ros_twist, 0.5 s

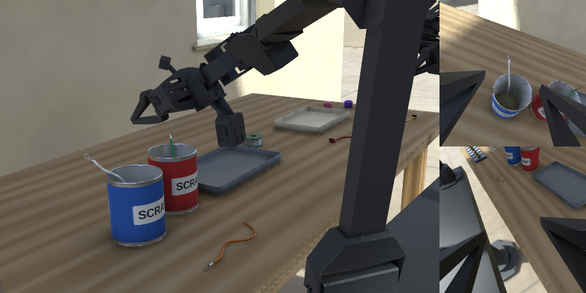R 289 -246 1061, 23 75 -62, 96 -29 1, 66. L 480 343 1055, 83 15 -54, 17 -98 0, 66. Camera -138 931 1255, 60 -75 -29, -78 -62 -2

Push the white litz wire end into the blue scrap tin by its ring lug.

right_twist: {linear: {x: 0.000, y: 0.000, z: 0.000}, angular: {x: 0.00, y: 0.00, z: 0.00}}
right_gripper: {position: 0.066}
left_twist: {linear: {x: -0.019, y: -0.008, z: 0.013}, angular: {x: -0.07, y: 0.14, z: 0.01}}
left_gripper: {position: 0.066}
